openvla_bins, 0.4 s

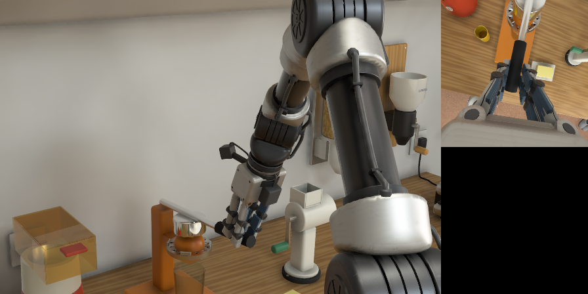R 40 162 1236, -24 79 56, 78 -19 59, 25. Camera 1726, 2 -95 -31

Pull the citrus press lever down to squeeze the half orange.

128 128 128 126 128 127 139
